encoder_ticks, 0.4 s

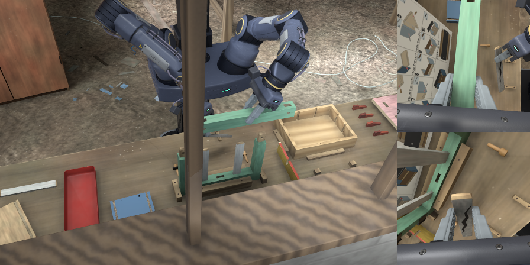R joints 24 32 44 109 -52 45 103, 482 -136 168, 26 18 -95, -79 -53 -32, 27. L joints -10 60 42 31 -27 91 -59, 617 -38 347, -1 -50 -87, -100 1 0, 32. Torso joints 510. Base. Camera 1387 -418 1143, -67 20 -72, 27 96 1
2327,2414,2545,3294,1456,2554,3223,27,1932,2728,2528,2401,1739,3083,1373,32,510,0,0,2048

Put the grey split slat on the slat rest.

2426,2472,2569,3284,1560,2538,3226,0,1932,2728,2528,2401,1739,3084,1373,0,510,0,0,2048
